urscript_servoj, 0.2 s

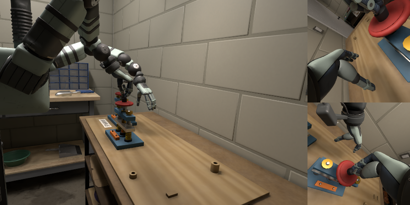R joints 149 17 61 130 68 -6 30, 424 -103 219, 1 0 -100, 97 -26 1, 0, tips 13 35 105, 20 41 105, 5 41 106, -9 34 55. L joints 118 10 57 81 23 -27 -77, 541 -62 153, 5 0 -100, -22 98 -2, 81, tips 12 13 102, 17 -89 104, 4 -92 104, -11 -93 101. Torso joints 738. Base. Camera 145 -887 353, 47 86 -19, 88 -47 6
servoj([2.6088, 0.2928, 1.0677, 2.2707, 1.1907, -0.1100, 0.5193]) # right
rq_move(255) # right
set_thumb([0.013, 0.035, 0.105]) # right
set_index([0.020, 0.041, 0.105]) # right
set_middle([0.005, 0.041, 0.106]) # right
set_ring([-0.009, 0.034, 0.055]) # right
servoj([2.0610, 0.1673, 0.9871, 1.4075, 0.4004, -0.4672, -1.3393]) # left
rq_move(0) # left
set_thumb([0.012, 0.013, 0.102]) # left
set_index([0.017, -0.089, 0.104]) # left
set_middle([0.004, -0.092, 0.104]) # left
set_ring([-0.011, -0.093, 0.101]) # left
set_torso([0.738])
set_base([0.000, 0.000, 0.0000])

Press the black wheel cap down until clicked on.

servoj([2.5889, 0.2848, 1.0566, 2.2816, 1.1834, -0.0839, 0.5370]) # right
set_thumb([0.014, 0.041, 0.103]) # right
set_index([0.019, 0.037, 0.104]) # right
set_middle([0.005, 0.037, 0.103]) # right
set_ring([-0.009, 0.034, 0.053]) # right
servoj([2.0588, 0.1647, 0.9863, 1.4014, 0.4000, -0.4704, -1.3403]) # left
set_thumb([0.012, 0.012, 0.102]) # left
set_index([0.018, -0.092, 0.103]) # left
set_ring([-0.010, -0.093, 0.101]) # left
set_base([0.000, 0.000, -0.0002])
